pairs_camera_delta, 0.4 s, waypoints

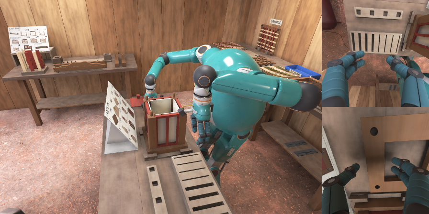R -69 24 1400, 1 85 53, 98 -12 17, 73, tips 0 -46 146, 12 45 146, -12 45 146. L 139 104 729, 1 85 53, -21 -52 83, 49, tips 0 34 145, 12 -33 146, -12 -32 146. Base. Camera 766, -1 -85 -53

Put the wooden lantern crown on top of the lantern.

R: position x=+0 y=+13 z=+8 grip=-24 thumb thumb_x=+0 thumb_y=+13 thumb_z=+0 index index_x=+0 index_y=-13 index_z=+0 middle middle_x=+0 middle_y=-13 middle_z=+0 | L: position x=+0 y=+0 z=+0 rotation rx=-0.1 ry=+0.0 rz=-0.1 grip=+1 thumb thumb_x=+0 thumb_y=+0 thumb_z=+0 index index_x=+0 index_y=+0 index_z=+0 middle middle_x=+0 middle_y=-1 middle_z=+0 | base forward=+0 left=+0 turn_left=+0.0
